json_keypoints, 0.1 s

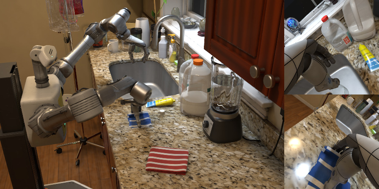R 484 -168 929, 1 4 -100, 7 100 4, 104, tips 8 -13 131, 25 112 135, 7 112 135, -11 113 131. L 563 101 1133, 2 0 -100, -100 6 -2, 40, tips 14 -23 134, 25 -79 135, 6 -79 135, -11 -79 131. Camera 236 -1498 1730, 19 88 -44, 97 -22 -3
{"right": {"points": [483.7, -173.5, 1048.9, 480.0, -230.0, 926.4, 488.6, -106.8, 931.7], "thumb": [8.4, -13.1, 131.4], "index": [24.8, 112.1, 134.8], "middle": [6.5, 112.2, 135.0], "ring": [-11.0, 112.5, 131.0]}, "left": {"points": [560.7, 101.5, 1252.8, 532.6, 103.0, 1132.3, 593.0, 99.4, 1133.4], "thumb": [14.0, -22.5, 134.0], "index": [25.1, -79.2, 134.9], "middle": [6.2, -79.2, 135.0], "ring": [-11.2, -79.2, 131.3]}}

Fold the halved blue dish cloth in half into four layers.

{"right": {"points": [483.5, -175.8, 1049.1, 479.8, -232.3, 926.5, 488.3, -109.0, 931.9], "thumb": [9.4, -8.1, 133.4], "index": [24.8, 111.5, 134.5], "middle": [6.5, 112.3, 134.9], "ring": [-10.9, 112.7, 130.9]}, "left": {"points": [560.9, 101.5, 1252.6, 532.7, 103.1, 1132.1, 593.3, 99.5, 1133.1], "thumb": [14.1, -22.0, 133.5], "index": [24.4, -80.0, 135.1], "middle": [6.9, -79.0, 134.6], "ring": [-11.1, -78.6, 131.8]}}
